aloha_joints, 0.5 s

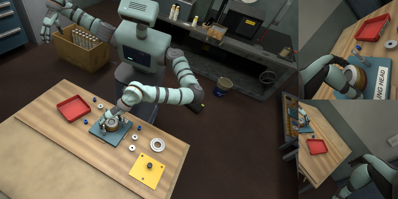R joints 130 107 -64 119 -115 115 -173, 438 -316 265, 0 0 -100, 100 0 0, 81, tips 13 -10 103, 18 89 104, 3 90 105. L joints 99 59 -64 97 100 -75 47, 620 88 61, 0 0 -100, -79 61 0, 76, tips 13 5 104, 20 -84 105, 6 -84 105. Torso joints 115. Base. Camera 1004 312 740, -66 -13 -74, -36 92 16
[1.736, 1.028, -1.116, 1.699, 1.748, -1.302, 0.825, 0.95, 0.013, 0.005, 0.104, 0.020, -0.084, 0.105, 0.006, -0.084, 0.105, 2.271, 1.861, -1.122, 2.079, -2.004, 1.999, -3.016, 1.00, 0.013, -0.010, 0.103, 0.018, 0.089, 0.104, 0.003, 0.090, 0.105, 0.115, 0.000, 0.000, 0.000]

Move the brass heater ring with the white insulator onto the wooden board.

[1.740, 1.030, -1.123, 1.697, 1.749, -1.297, 0.822, 0.77, 0.013, -0.005, 0.105, 0.020, -0.077, 0.105, 0.006, -0.078, 0.105, 2.269, 1.861, -1.124, 2.081, -2.003, 1.995, -3.014, 1.00, 0.013, -0.010, 0.103, 0.018, 0.089, 0.104, 0.003, 0.090, 0.105, 0.115, 0.000, 0.000, 0.000]
